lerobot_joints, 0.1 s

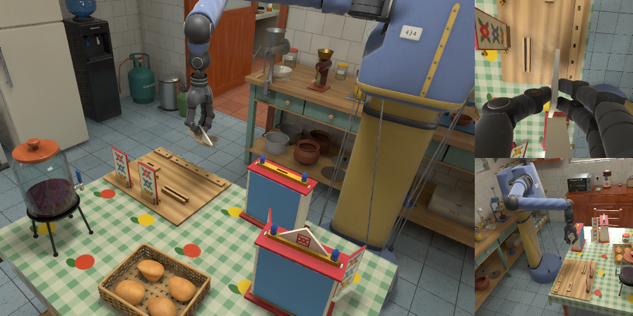R joints 102 78 -115 105 -77 -2 -58, 608 -635 294, -1 -1 -100, -100 10 1, 3, tips 0 -13 176, 15 13 178, -15 11 178. Torso joints 895. Base. Camera 1488 9 880, -74 -40 -55, -50 86 6
{"j1.pos": 102.1, "j2.pos": 77.8, "j3.pos": -115.0, "j4.pos": 104.8, "j5.pos": -77.4, "j6.pos": -1.7, "j7.pos": -57.9, "grip.pos": 2, "thumb_x.pos": 0.0, "thumb_y.pos": -13.1, "thumb_z.pos": 176.2, "index_x.pos": 15.2, "index_y.pos": 12.9, "index_z.pos": 177.5, "middle_x.pos": -15.2, "middle_y.pos": 11.4, "middle_z.pos": 178.1, "t1.pos": 894.7, "forward.pos": 0.0, "left.pos": 0.0, "turn_left.pos": 0.0}

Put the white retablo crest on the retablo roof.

{"j1.pos": 103.0, "j2.pos": 75.5, "j3.pos": -112.5, "j4.pos": 110.0, "j5.pos": -80.4, "j6.pos": -0.5, "j7.pos": -50.0, "grip.pos": 0, "thumb_x.pos": 0.0, "thumb_y.pos": 1.1, "thumb_z.pos": 169.9, "index_x.pos": 15.2, "index_y.pos": 3.3, "index_z.pos": 173.2, "middle_x.pos": -15.2, "middle_y.pos": -0.8, "middle_z.pos": 173.1, "t1.pos": 894.2, "forward.pos": 0.0, "left.pos": 0.0, "turn_left.pos": 0.0}
